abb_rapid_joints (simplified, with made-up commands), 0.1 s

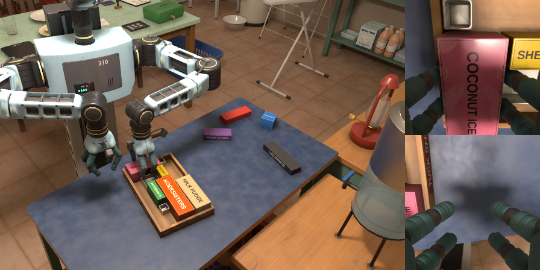R joints 109 31 -101 103 -74 85 -25, 439 -79 116, 0 0 -100, 8 -100 0, 33, tips 19 -25 130, 19 25 131, -19 25 131, -19 -25 131. L joints 92 29 -94 106 -90 86 80, 422 56 47, 0 0 -100, 100 4 0, 49, tips 19 32 130, 19 -33 131, -19 -33 131, -19 32 131. Torso joints 612. Base. Camera 1299 -245 913, -67 40 -62, 48 88 5
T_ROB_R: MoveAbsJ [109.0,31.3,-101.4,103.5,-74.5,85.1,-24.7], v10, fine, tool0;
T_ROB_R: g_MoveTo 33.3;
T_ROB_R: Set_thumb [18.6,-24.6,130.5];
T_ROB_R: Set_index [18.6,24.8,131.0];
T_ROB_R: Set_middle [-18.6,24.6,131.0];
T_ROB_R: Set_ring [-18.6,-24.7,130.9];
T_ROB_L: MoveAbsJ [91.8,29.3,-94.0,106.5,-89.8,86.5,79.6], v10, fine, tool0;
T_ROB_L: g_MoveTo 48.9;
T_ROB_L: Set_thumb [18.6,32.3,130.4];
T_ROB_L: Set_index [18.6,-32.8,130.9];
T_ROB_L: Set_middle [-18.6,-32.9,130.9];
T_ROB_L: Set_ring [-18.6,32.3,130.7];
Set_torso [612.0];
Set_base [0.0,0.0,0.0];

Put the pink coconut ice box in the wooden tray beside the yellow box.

T_ROB_R: MoveAbsJ [109.0,31.3,-101.4,103.4,-74.5,85.2,-24.7], v10, fine, tool0;
T_ROB_R: g_MoveTo 43.1;
T_ROB_R: Set_thumb [18.6,-29.6,130.5];
T_ROB_R: Set_index [18.6,29.8,131.0];
T_ROB_R: Set_middle [-18.6,29.7,131.0];
T_ROB_R: Set_ring [-18.6,-29.8,130.9];
T_ROB_L: MoveAbsJ [91.8,29.1,-94.1,106.4,-89.9,86.5,79.7], v10, fine, tool0;
T_ROB_L: g_MoveTo 35.4;
T_ROB_L: Set_thumb [18.6,31.3,130.4];
T_ROB_L: Set_index [18.6,-33.8,130.9];
T_ROB_L: Set_middle [-18.6,-33.9,130.9];
T_ROB_L: Set_ring [-18.6,31.3,130.7];
